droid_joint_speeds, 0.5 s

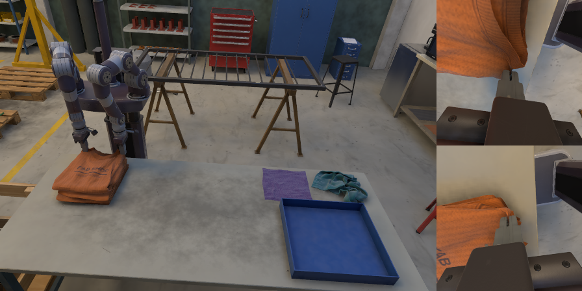R joints -26 25 62 105 0 -13 116, 242 -99 912, 0 0 -100, -100 -1 0, 2. L joints -20 37 46 117 0 -21 -69, 243 121 912, 0 0 -100, -100 0 0, 2. Torso joints 869. Base. Camera 1564 687 1952, -81 -1 -58, -5 100 5

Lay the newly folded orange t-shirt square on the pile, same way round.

[-0.01, 0.00, 0.01, 0.00, 0.00, -0.01, 0.01, 1.00, 0.00, 0.01, 0.00, 0.00, 0.00, -0.01, 0.00, 1.00, 0.000, 0.000, 0.000, 0.000]
